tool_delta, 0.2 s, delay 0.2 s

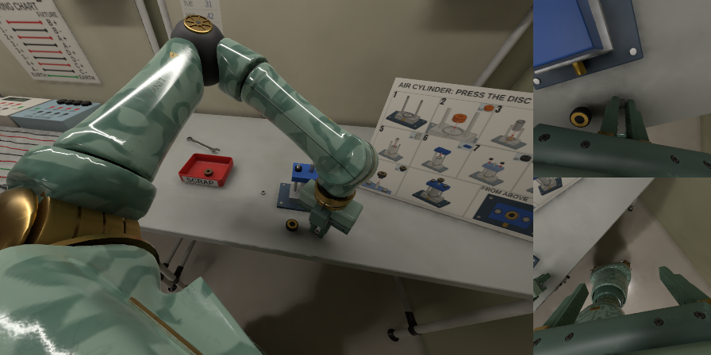R 398 131 23, 0 100 0, 75 0 -67, 110. L 121 381 217, 0 100 0, 77 0 -64, 12. Base. Head 42 44. Camera 395, 0 69 72, 100 0 0

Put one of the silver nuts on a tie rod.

R500500500 L504498490500500496488 B500500500
